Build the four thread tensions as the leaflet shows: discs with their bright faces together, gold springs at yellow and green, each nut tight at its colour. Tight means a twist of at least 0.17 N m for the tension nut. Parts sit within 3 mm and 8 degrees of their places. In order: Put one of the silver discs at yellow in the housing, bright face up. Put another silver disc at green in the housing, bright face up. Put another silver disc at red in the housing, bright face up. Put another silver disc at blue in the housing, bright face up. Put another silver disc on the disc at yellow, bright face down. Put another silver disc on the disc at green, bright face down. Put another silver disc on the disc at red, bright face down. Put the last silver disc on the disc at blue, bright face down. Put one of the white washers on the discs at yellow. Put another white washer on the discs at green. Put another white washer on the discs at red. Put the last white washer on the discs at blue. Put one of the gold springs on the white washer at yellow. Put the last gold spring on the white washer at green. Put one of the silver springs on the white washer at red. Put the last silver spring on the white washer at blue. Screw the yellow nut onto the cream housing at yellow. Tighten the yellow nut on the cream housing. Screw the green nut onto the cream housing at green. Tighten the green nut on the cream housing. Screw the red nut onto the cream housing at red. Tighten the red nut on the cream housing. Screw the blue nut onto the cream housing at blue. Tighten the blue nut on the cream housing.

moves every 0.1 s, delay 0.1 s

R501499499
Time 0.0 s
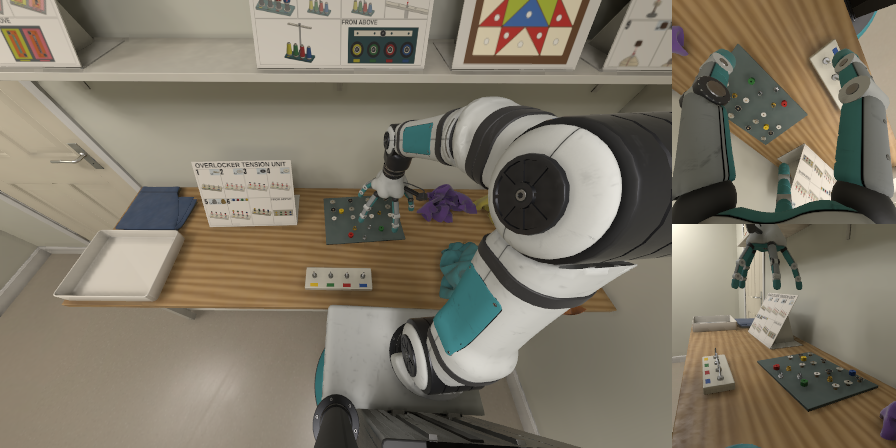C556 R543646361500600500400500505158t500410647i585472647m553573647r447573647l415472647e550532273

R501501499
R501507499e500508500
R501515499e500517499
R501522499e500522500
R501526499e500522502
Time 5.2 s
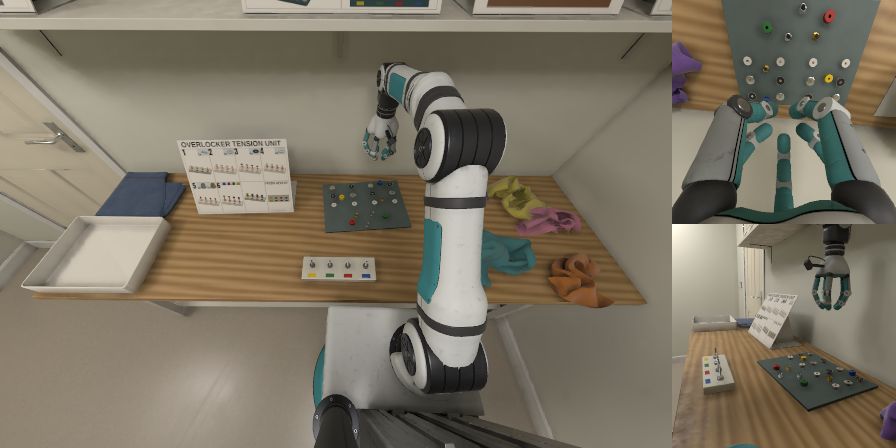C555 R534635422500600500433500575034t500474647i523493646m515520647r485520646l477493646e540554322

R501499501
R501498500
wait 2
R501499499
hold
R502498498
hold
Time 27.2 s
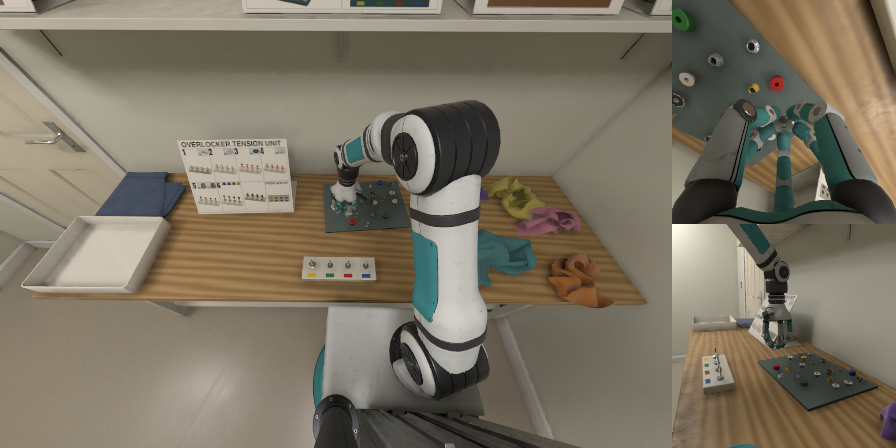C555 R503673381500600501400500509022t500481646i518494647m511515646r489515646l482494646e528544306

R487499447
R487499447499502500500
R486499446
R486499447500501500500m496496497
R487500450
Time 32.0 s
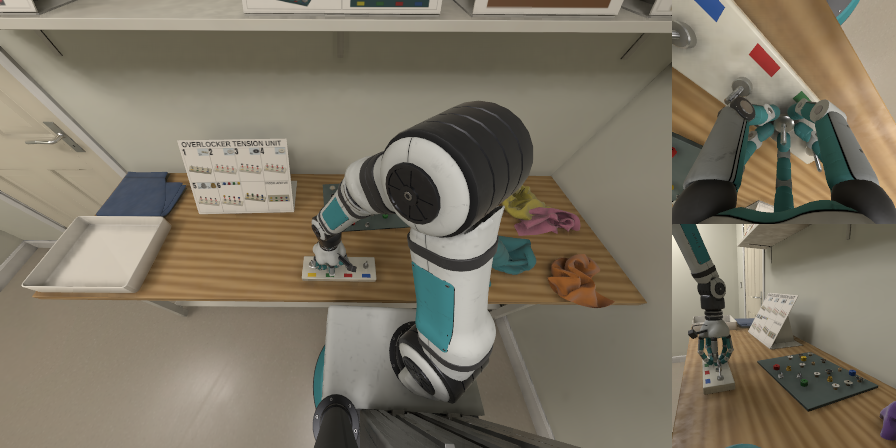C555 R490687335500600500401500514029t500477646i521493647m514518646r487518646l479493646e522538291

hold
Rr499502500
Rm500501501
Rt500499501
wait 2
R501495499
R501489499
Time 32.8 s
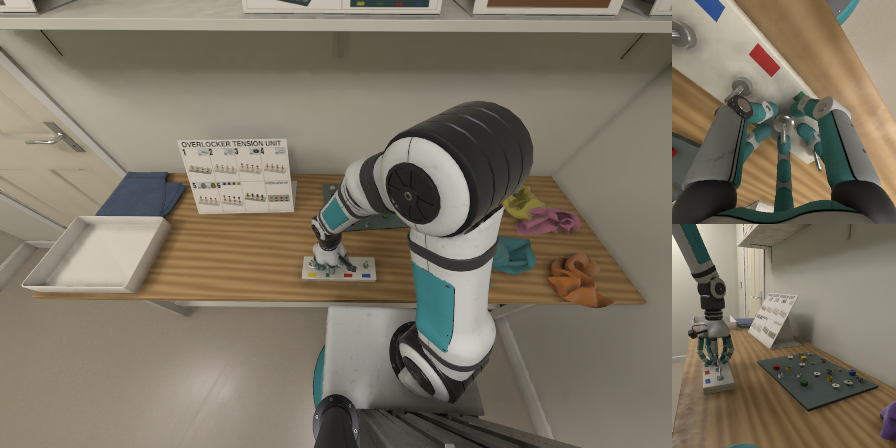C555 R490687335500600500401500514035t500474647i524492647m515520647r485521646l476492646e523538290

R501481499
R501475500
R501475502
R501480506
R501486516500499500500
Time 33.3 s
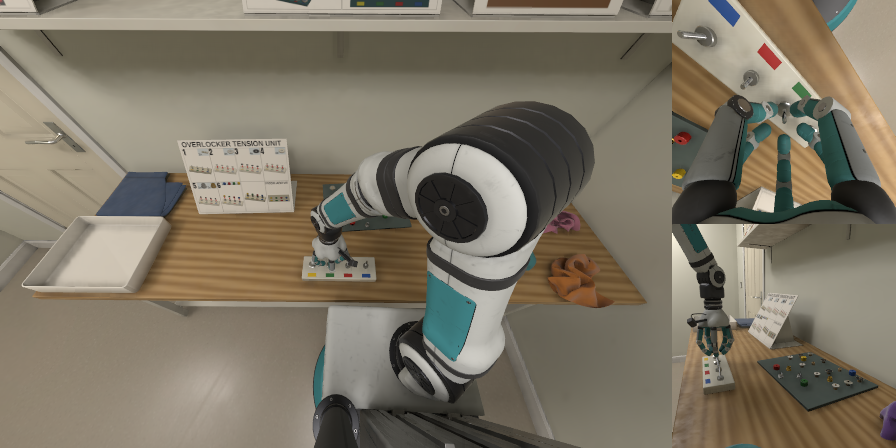C555 R494673338500600500401500515035t500474647i524492647m515520647r485521646l476492646e532531285

R501491528500498500500
R501496539500497500500
R501498547500497500500
R502499551500497500500
R502499552501497500500
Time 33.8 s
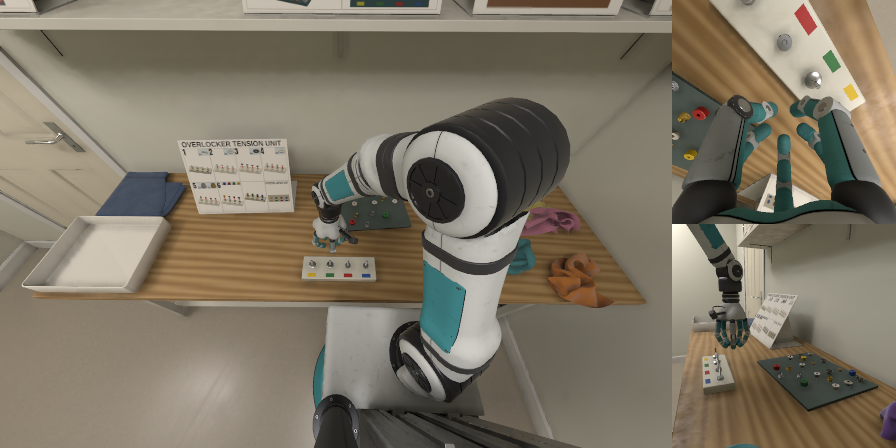C555 R494669358500600500401500511035t500474647i524492647m515520647r485521646l476492646e529535297

R501500552501497500500
R501499551501496500500
R502499551501496500500
R502499551501497500500
R501499551501496500500
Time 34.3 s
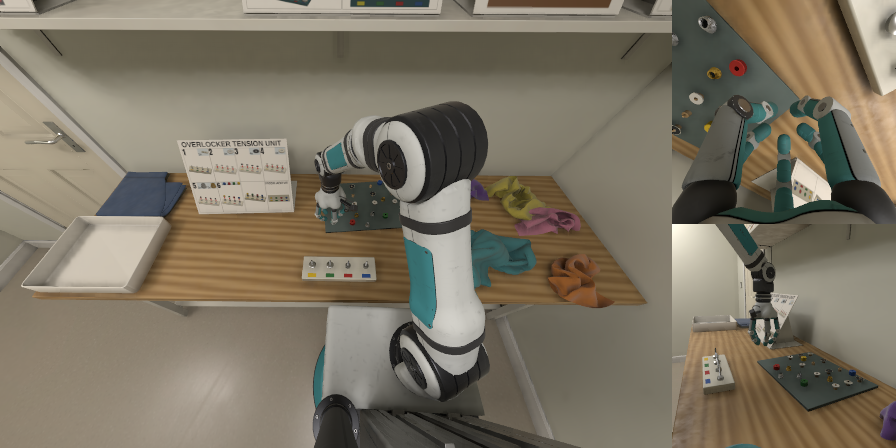C555 R491673385500600500400500503035t500474647i524492647m515520647r485521646l476492646e523549312

R501499551501496500500
R502499551501497500500
R502499551500497500500
R501499550500497501500
R501500548501497501500
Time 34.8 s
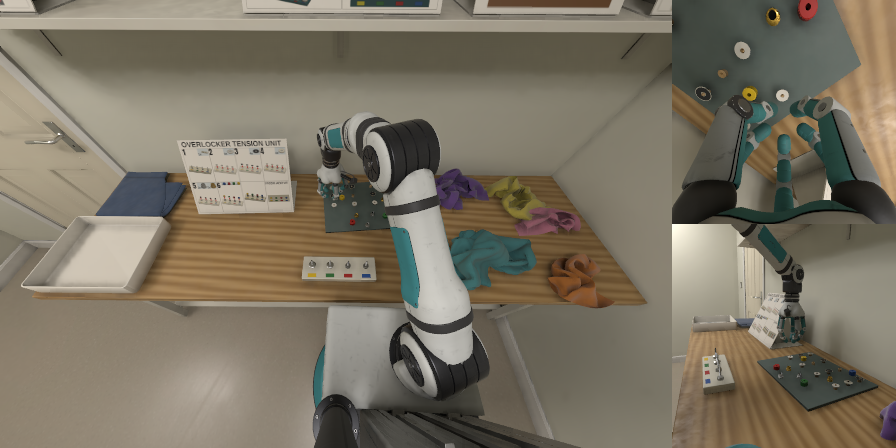C555 R491673413500600499400500496035t500474647i524492647m515520647r485521646l476492646e521567329

R501501540
R502502531501498500500
R502503522
R501504513
R500503505
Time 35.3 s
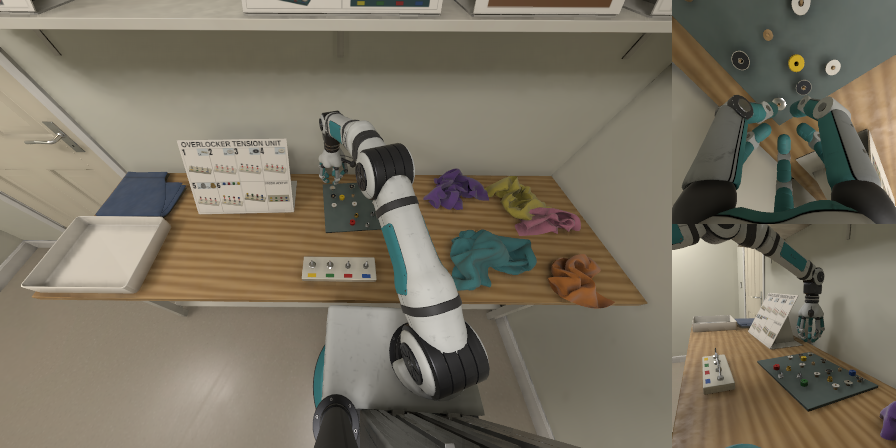C555 R491675432500600499400500493035t500474647i524492647m515520647r485521646l476492646e520584338

R500501501
hold
R501499499
hold
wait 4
R501502499
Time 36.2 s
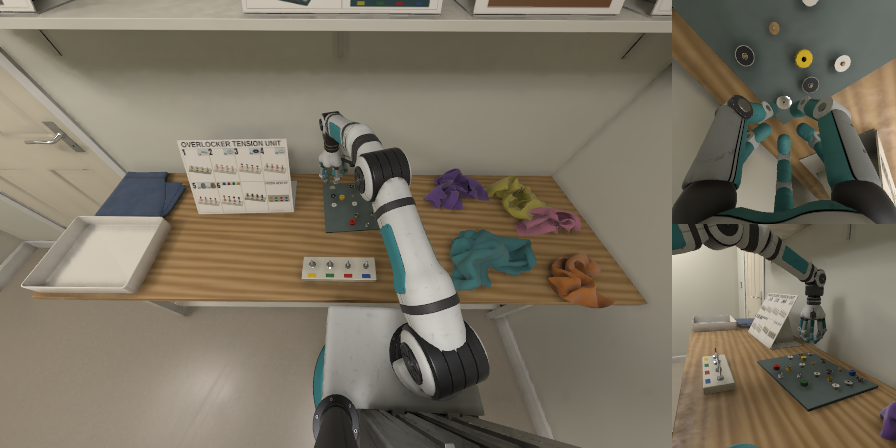C555 R491676433500600500400500493035t500474647i524492647m515520647r485521646l476492646e520585339

R501507499
R501515499
R501521499
R501524499
R500522499
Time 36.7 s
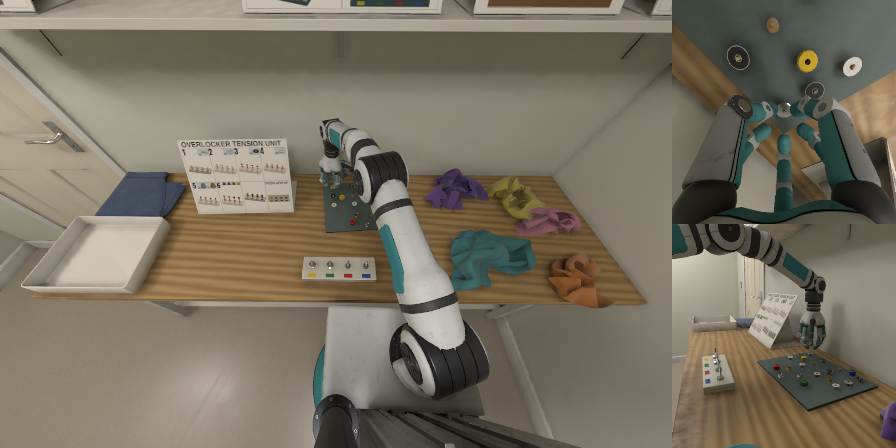C555 R491685433500600500400500493035t500474647i524492647m515520647r485521646l476492646e520589341

R501517498
R501511499
R501506499
R501502499
hold
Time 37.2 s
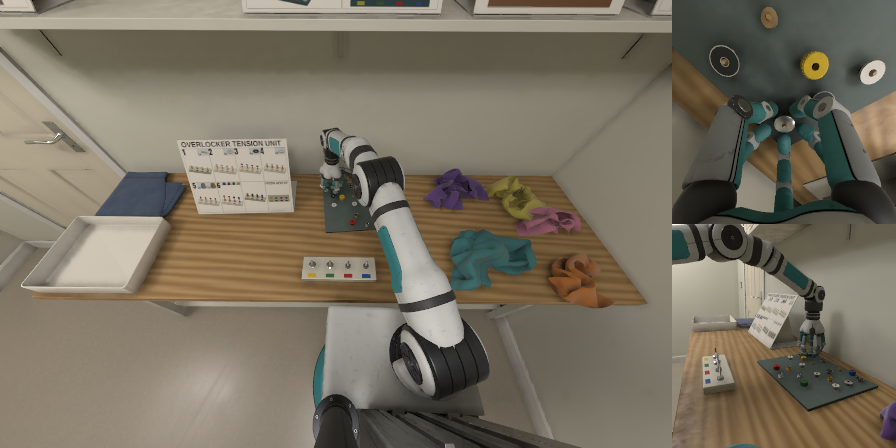C555 R491691433500600500400500493034t500474647i524492647m515520647r485521646l476492646e519592341

Rt500503500i498501500m499498500r501499500l501500500
Rt500506500i495502500m497496500r503496500l504501500
Ri495502500m497496500
Ri495501500r503496500l504502500
Rt500503499i496501498m498497498r502498499l503501499
Rt500505498i494502497m496495497r503496498l505502498
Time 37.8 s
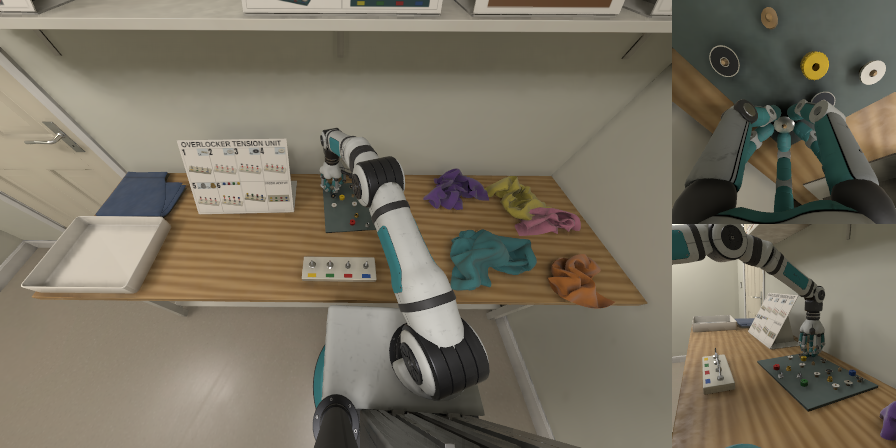C555 R491691433500600500400500493024t500480647i519494647m512516647r488517647l480494646e519592341

Rt500504498l504501498
R501498499i496501498m498497498
R500496499
R500493499
R501491499
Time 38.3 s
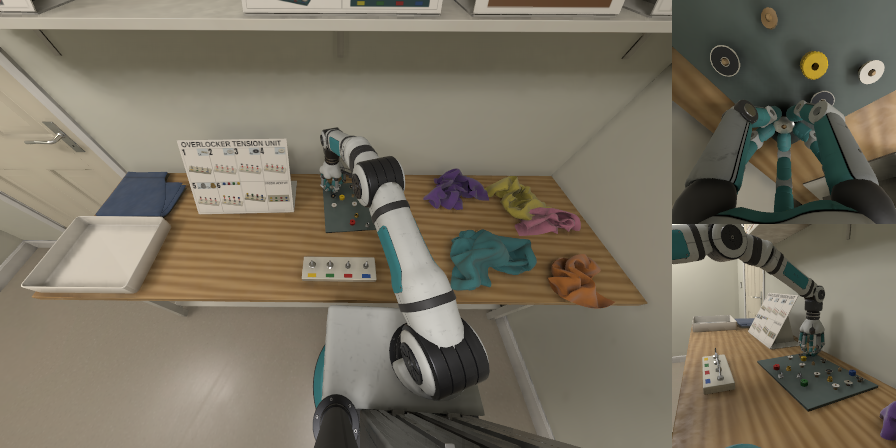C555 R490690433500600500400500493022t500481646i518494646m511516646r489516646l481494646e519592341

R501490499
R501492498
R501495498
R501497499
hold
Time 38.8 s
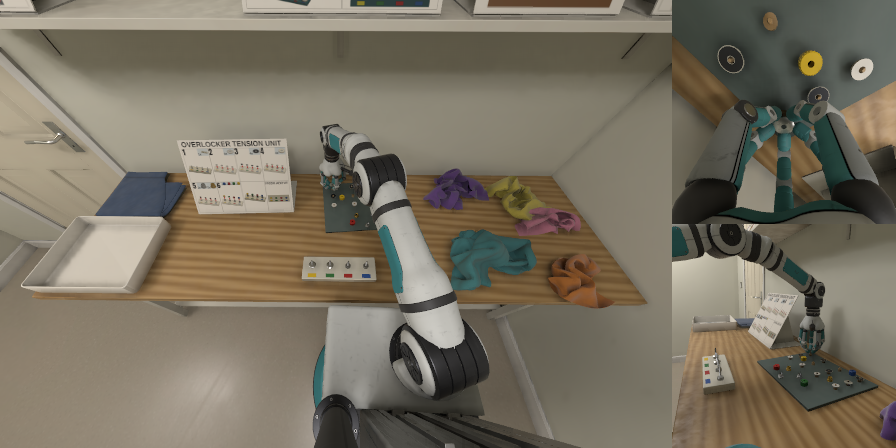C555 R491687433500600500400500493022t500481646i518494646m511516646r489516646l481494646e519590341

hold
R501494499
R501488498
R501479496
R502473491500501500500
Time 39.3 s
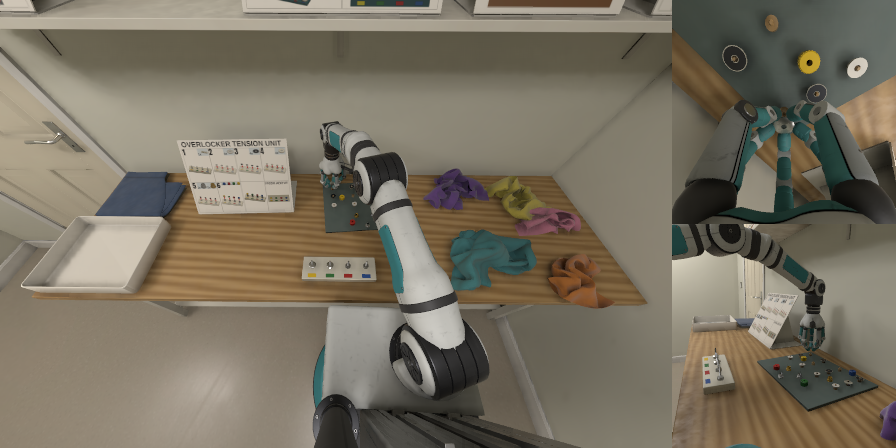C555 R491682432500600500400500493022t500481646i518494646m511516646r489516646l481494646e520587340

R503472482500502500500
R505476472500503500500
R507485461500503500500i497501499m498497499
R508493453500503500500
R509498448500503500500
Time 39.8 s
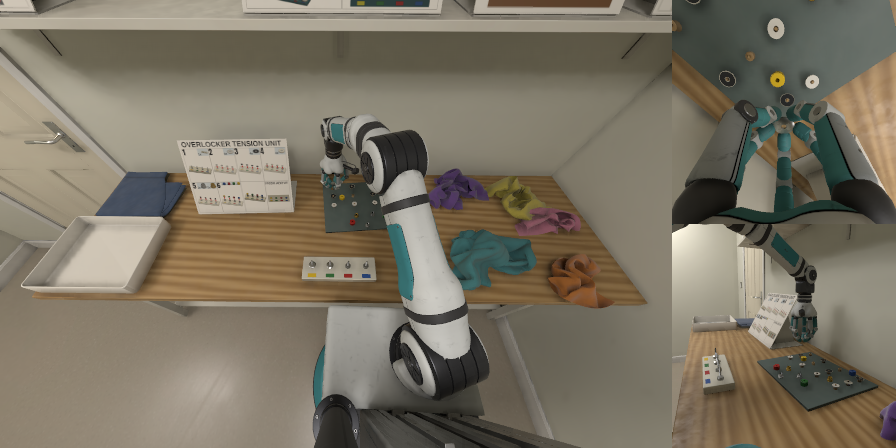C555 R493673415500600501400500498023t500481646i518494646m511516646r489516646l481494646e522565328

R509499446499503500500
R509499446499504500500t500504498i496502498m497496498r502496497l504502498
R509499447499504500500r503495497
R509499446499504500500m497497498r502496498l503501498
R509499446499504500500m497496498l504501498
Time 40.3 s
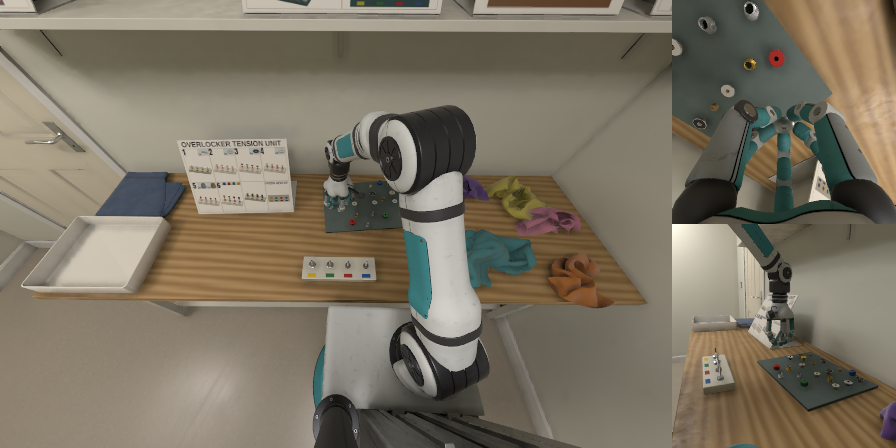C555 R498673386500600501400500505022t500481646i518494646m511516646r489516646l482494645e526547310

R509498446500503500500m498497498l503501498
R509499447500503500500m497496498r503496498l504501498
R509499447499503500500t500503499i497501499m498497499r502497499l503501499
R509499447499503500500
R509499447499503500500r502497498
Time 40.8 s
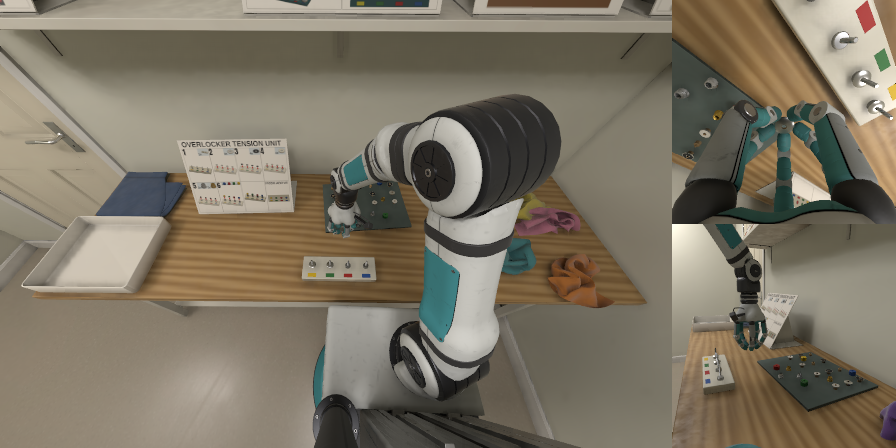C555 R503673354499600501401499512023t500481647i518495646m511516647r488516646l481494646e531536292

R508500449499502500500
R507502457499502500500
R506503466499502500500
R505504477
R503505486
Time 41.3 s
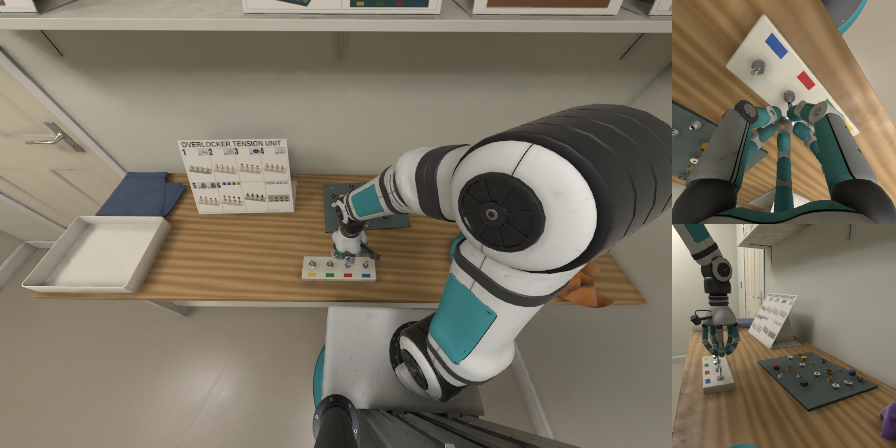C555 R510671338500600500401500516023t500481647i518495647m511516647r488516646l481494646e538529281

R501505494
R501503498
R501501499
hold
hold
hold
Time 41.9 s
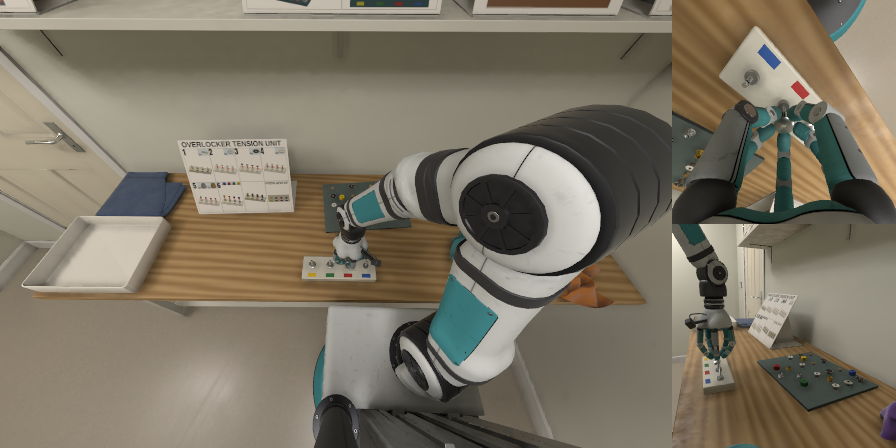C556 R510673337500600500401500516023t500481647i518495647m511516647r488516646l481494646e538529282

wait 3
R501501499
R501503499i496500498m498496498r503498499l502501499
R501505499
R501505499
R501503500
R501502500
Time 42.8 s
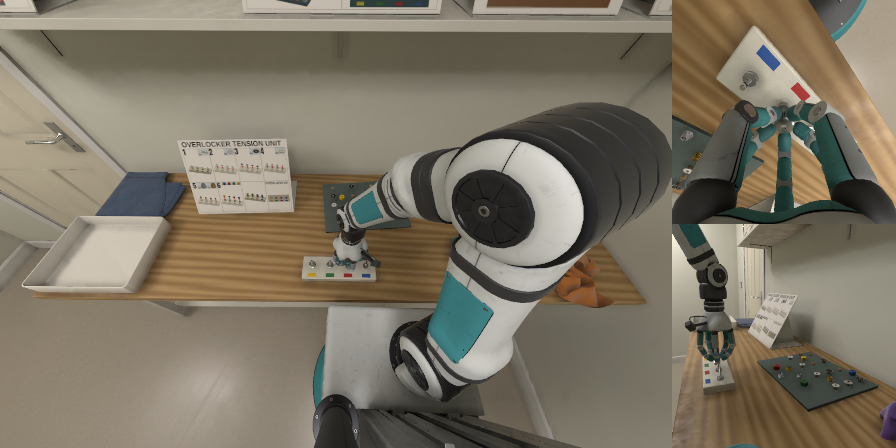C555 R510675337500600500401500516022t500481647i518494646m512516647r489517646l481494646e537530284

R501502499
hold
R501500499i498502499r501497498l503500499
R501500500
hold
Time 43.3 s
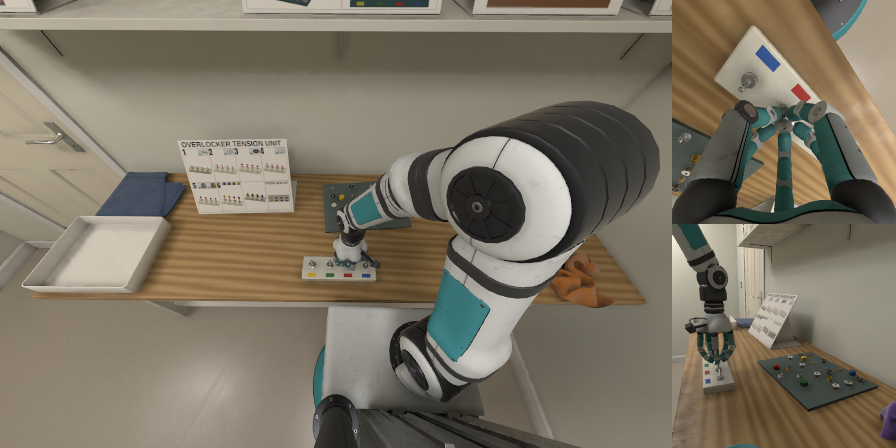C556 R510676337500600500401500516022t500481647i518494646m511516647r489516646l481494646e537530285

hold
R501500499
R501502499
R501504499
R501506500
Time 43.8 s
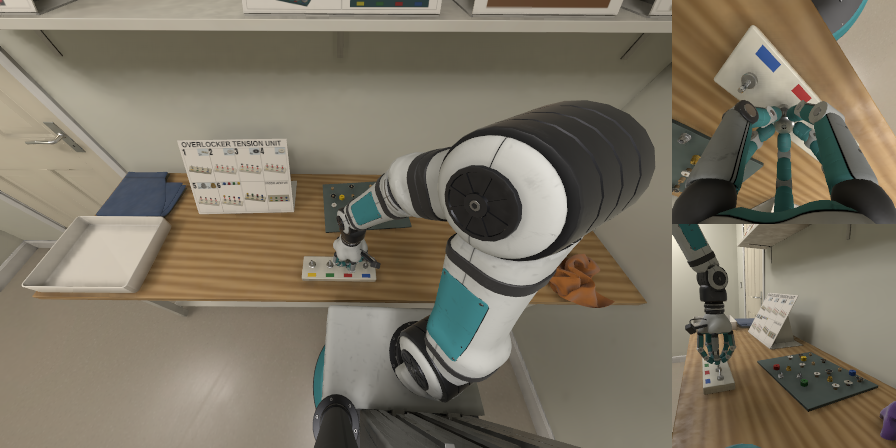C555 R510677337500600500401500516023t500481647i518495646m511516647r488516646l481494646e536530286

R501509499
R501511499
R501511499
R501509500501501500500
R501505500
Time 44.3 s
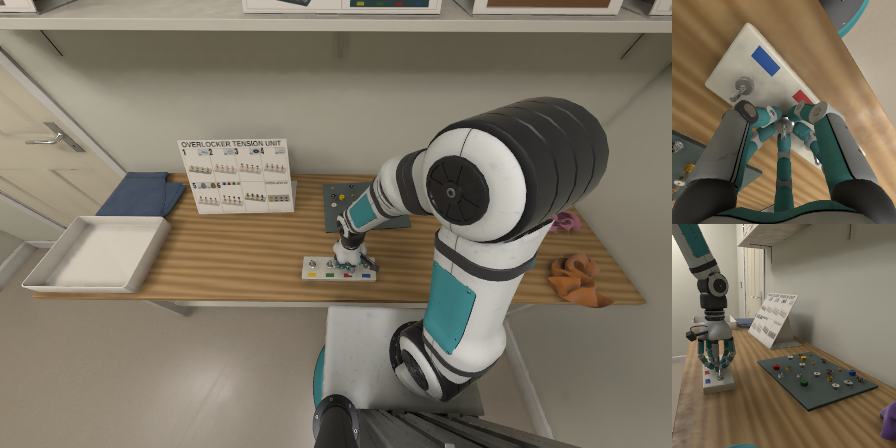C556 R510682337500600500401500516023t500481647i518495646m511516647r488516646l481494646e533532291

R501502499500500500500i498500499m498498499r501498500l502501499
Rt500501500i499500500m499499500r500499500l501500500
Rt500499500i501500500m501500500r500500499l499500500
Rm501500500r500500499
Rt500499500i501500500m501501500r499501500
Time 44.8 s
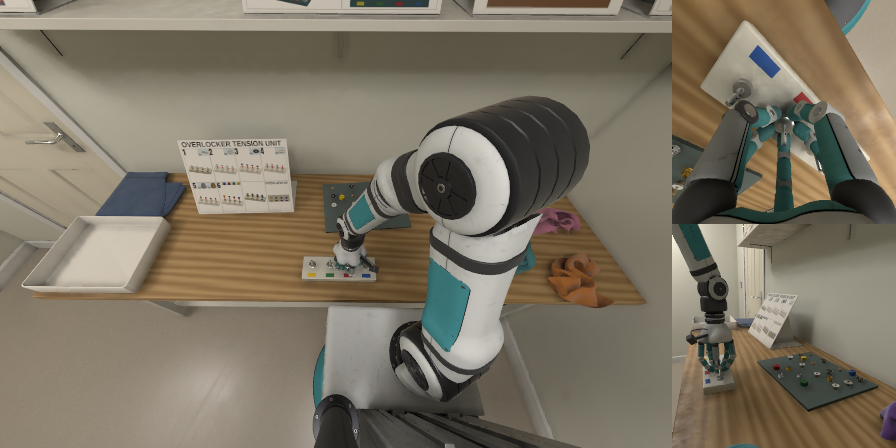C555 R506687335500600500401500515024t500480647i519494647m512516647r488517646l480494646e530536289

Rt500499500i501500500l499499500
Rt500497500i503499500m502503500r498503500l497499500
Rt500495500i504498500m502503500r498503500l496498500
hold
Ri503499500m501502500r499502501
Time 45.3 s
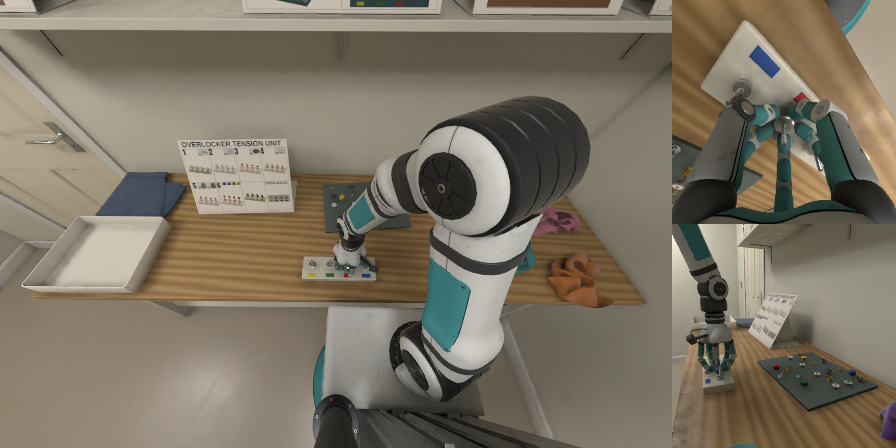C556 R510684337500600500401500516031t500476647i522493647m514519647r486519646l477493646e533533292

Rl499500501
hold
hold
R501494499
R501488499
R501480499
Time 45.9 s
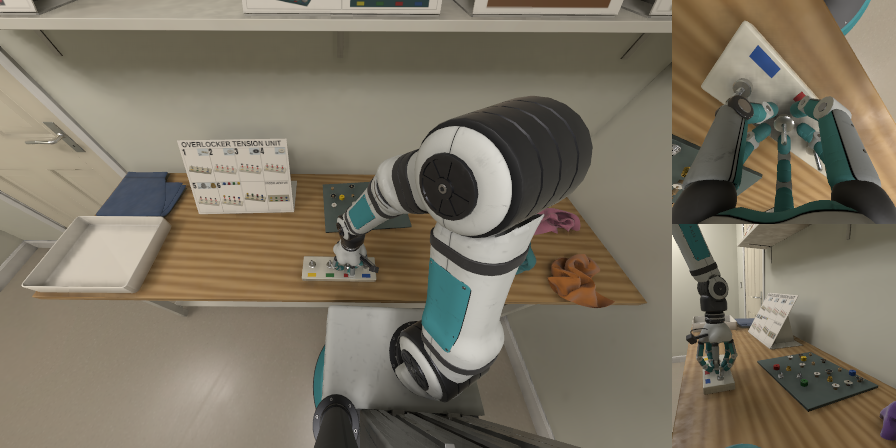C555 R506685335500600500401500515034t500475647i524492647m515520647r485521647l476492647e531535287

R501474500
R502475502
R505481507500501500500
R511488517
R518492528500502500500
